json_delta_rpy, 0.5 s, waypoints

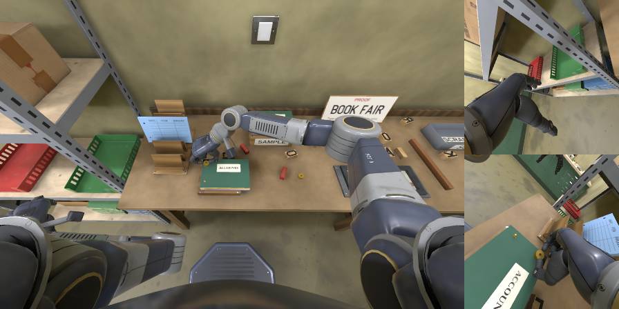R 449 102 57, 0 0 -100, -16 99 0, 10, tips 19 29 106, 18 65 108, 6 44 70, -9 40 63, -21 39 57. L 227 543 85, -7 34 -94, -85 -51 -13, 96, tips 15 12 123, 21 -106 124, 4 -106 125, -13 -107 122, -28 -104 102. Base. Head 0 56. Camera 105 1 628, 56 0 -83, 0 -100 0

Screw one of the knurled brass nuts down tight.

{"right": {"position": {"x": -0.6, "y": 0.5, "z": -0.1}, "rotation": {"roll": 0.1, "pitch": 0.0, "yaw": 0.0}, "grip": 0.06, "thumb": {"thumb_x": -13.6, "thumb_y": 3.7, "thumb_z": 0.1}, "index": {"index_x": 11.9, "index_y": -3.9, "index_z": 0.2}, "middle": {"middle_x": 0.0, "middle_y": 0.0, "middle_z": -0.8}, "ring": {"ring_x": 0.0, "ring_y": 0.1, "ring_z": 0.0}, "little": {"little_x": 0.3, "little_y": 0.0, "little_z": 0.1}}, "base": {"forward": -0.1, "left": 0.1, "turn_left": 0.0}}
